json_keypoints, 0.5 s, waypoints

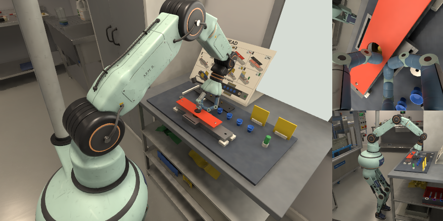R 461 46 58, -47 -1 -88, 88 -1 -47, 7, tips 0 -18 134, 7 5 128, -6 5 129. Base. Camera -92 -391 597, 48 62 -62, 78 -62 -2
{"arm": {"points": [516.7, 47.0, 164.4, 448.7, 46.3, 64.5, 472.7, 46.1, 51.9], "thumb": [0.0, -18.1, 133.6], "index": [7.4, 5.0, 128.3], "middle": [-5.6, 5.2, 128.9]}, "base": [0.0, 0.0, 0.000]}

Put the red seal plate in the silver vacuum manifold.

{"arm": {"points": [516.0, 47.1, 159.1, 451.7, 46.0, 57.3, 469.5, 45.8, 48.0], "thumb": [0.0, -10.8, 128.3], "index": [4.6, 2.8, 126.7], "middle": [-2.3, 1.7, 126.5]}, "base": [-0.9, 0.2, 0.000]}
